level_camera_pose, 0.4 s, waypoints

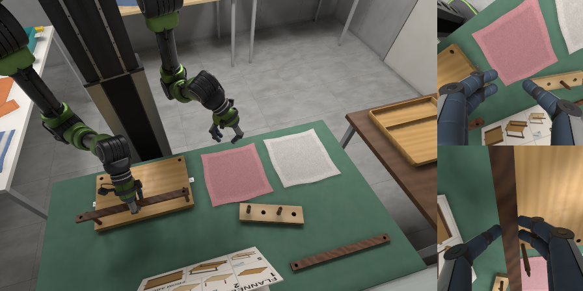R -315 789 347, 0 100 0, -25 0 97, 21, tips 0 -20 145, 12 18 146, -12 18 146. L 0 706 554, 0 100 0, 94 0 -35, 36, tips 0 27 145, 12 -26 147, -12 -26 146. Base. Camera 1773, -3 80 60, 100 4 0
R421697337500600500475500597021t500500500i500500500m500500500 L500676389500600500594500465036t500500500i500500500m500500500 B500500500

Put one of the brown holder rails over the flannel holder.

R421698339500600500475500597006t500512496i500491497m500487495 Li500500499
